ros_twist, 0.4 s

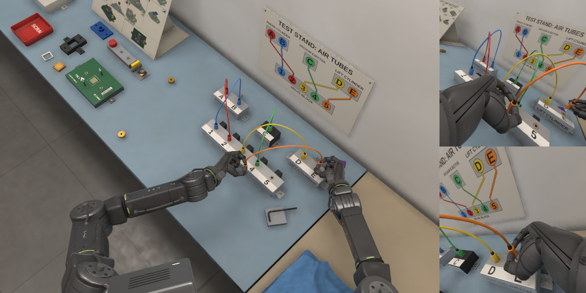R 729 -99 81, 29 82 -49, 94 -35 -4, 3, tips 14 27 90, 16 49 91, 6 38 54, -8 36 49, -19 34 44. L 613 98 99, 43 -78 -46, -87 -49 0, 3, tips 14 -28 90, 16 -49 91, 5 -38 54, -9 -35 49, -18 -34 44. Base. Camera 34 -106 1235, 46 23 -86, 44 -90 -1

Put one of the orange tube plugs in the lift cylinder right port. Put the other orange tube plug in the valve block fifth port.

right_twist: {linear: {x: 0.003, y: -0.007, z: -0.013}, angular: {x: -0.02, y: 0.00, z: 0.00}}
right_gripper: {position: 0.000}
right_thumb: {thumb_x: -0.001, thumb_y: 0.005, thumb_z: -0.001}
right_index: {index_x: 0.001, index_y: -0.002, index_z: -0.001}
right_middle: {middle_x: 0.000, middle_y: 0.000, middle_z: 0.000}
right_ring: {ring_x: 0.000, ring_y: 0.000, ring_z: -0.003}
right_little: {little_x: 0.000, little_y: 0.000, little_z: 0.000}
left_twist: {linear: {x: 0.001, y: -0.002, z: -0.010}, angular: {x: 0.00, y: 0.00, z: 0.00}}
left_gripper: {position: 0.000}
left_thumb: {thumb_x: 0.000, thumb_y: 0.000, thumb_z: 0.000}
left_index: {index_x: 0.000, index_y: 0.000, index_z: 0.000}
left_middle: {middle_x: 0.000, middle_y: 0.000, middle_z: 0.000}
left_ring: {ring_x: 0.000, ring_y: 0.000, ring_z: 0.000}
left_little: {little_x: 0.000, little_y: 0.000, little_z: 0.000}
cmd_vel: {linear: {x: 0.000, y: 0.000}, angular: {z: 0.000}}
